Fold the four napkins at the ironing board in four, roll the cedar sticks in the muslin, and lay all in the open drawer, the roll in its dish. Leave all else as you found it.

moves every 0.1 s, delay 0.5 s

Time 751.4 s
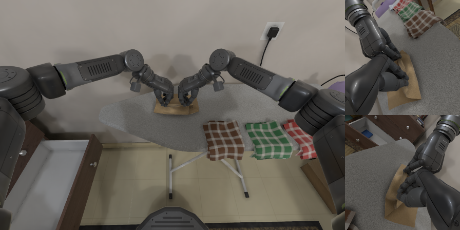C550 R517615366501600501400501508000t517545624i521557625m504549626r487547622l472549610e592567309 L493615366500600501400500491000t515459626i522449626m504451626r487453621l472451609e415555311 E500549

Re503513507 Le496511504
Re503513507 Le496511504
Re503513507 Le496512505
Re503513508 Le497512505
Re502514508 Le497513506
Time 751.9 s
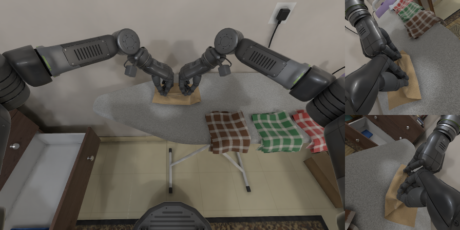C552 R517603361501600501400501508000t517545624i521557625m504549626r487547622l472549610e594562307 L493602361500600501400500491000t515459626i522449626m504451626r487453621l472451609e412548308 E500549

R500500499e502514508 L500501499e497512505
Re501513508 Le498512505
Re501511508 Le498511505
Re501510507 Le499510505
Re500510507 Le499509505
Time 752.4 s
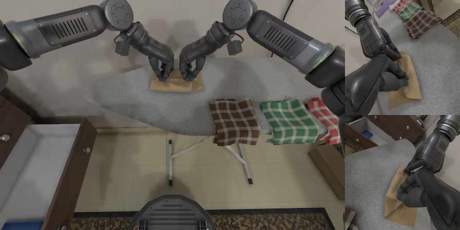C556 R517589355501600501400501508000t517545624i521557625m504549626r487547622l472549610e596555304 L493589355500600501400500491000t515459626i522449626m504451626r487453621l472451609e410541304 E500549

R500501499e500508506 L500501499e500508504
Re499507505 Le500507504
R500502499e499505504 L500502499e501506503
Re499504503 Le501504503
hold
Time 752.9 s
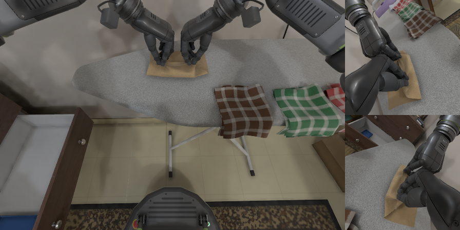C559 R517576348501600501400501508000t517545624i521557625m504549626r487547622l472549610e598549301 L493576347500600501400500491000t515459626i522449626m504451626r487453621l472451609e408534299 E500549

hold
hold
hold
hold
hold
